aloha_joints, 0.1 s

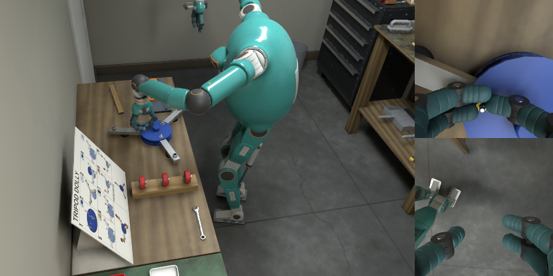R joints 70 97 -41 131 -69 96 -62, 307 -310 210, 0 0 -100, 47 -88 0, 40, tips 0 -29 145, 12 28 146, -12 28 146. L joints 64 79 -62 100 -91 80 -115, 442 369 39, -1 -1 -100, -87 -49 1, 0, tips 0 10 130, 12 -2 128, -12 -12 131. Torso joints 483. Base. Camera 47 1694 1187, 6 -75 -66, -99 -13 5
[1.116, 1.383, -1.075, 1.754, -1.585, 1.405, -2.004, 0.00, 0.000, 0.010, 0.130, 0.012, -0.002, 0.128, -0.012, -0.012, 0.131, 1.229, 1.687, -0.716, 2.285, -1.200, 1.669, -1.084, 0.31, 0.000, -0.029, 0.145, 0.012, 0.028, 0.146, -0.012, 0.028, 0.146, 0.483, 0.000, 0.000, 0.000]

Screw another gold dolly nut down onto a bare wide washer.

[1.115, 1.374, -1.069, 1.737, -1.589, 1.412, -1.701, 0.04, 0.000, 0.012, 0.130, 0.012, -0.005, 0.128, -0.012, -0.016, 0.131, 1.229, 1.686, -0.716, 2.285, -1.200, 1.669, -1.083, 0.31, 0.000, -0.029, 0.145, 0.012, 0.027, 0.146, -0.012, 0.028, 0.146, 0.483, 0.000, 0.000, 0.000]
